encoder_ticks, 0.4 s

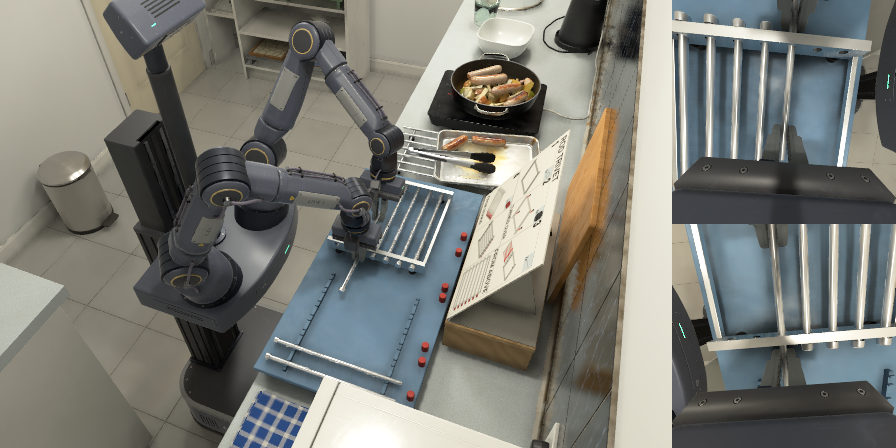R joints -33 36 0 99 -15 54 -46, 413 20 99, 0 9 -100, 100 -1 0, 9. L joints 9 20 18 110 -17 54 -73, 415 166 98, -1 -21 -98, -100 1 0, 9. Torso joints 541. Base. Camera 744 -814 1164, -29 62 -73, 92 38 -5
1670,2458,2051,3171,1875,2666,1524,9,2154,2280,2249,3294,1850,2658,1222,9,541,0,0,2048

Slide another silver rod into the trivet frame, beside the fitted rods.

1670,2457,2051,3171,1875,2667,1524,24,2153,2280,2249,3294,1850,2658,1222,0,541,0,0,2048
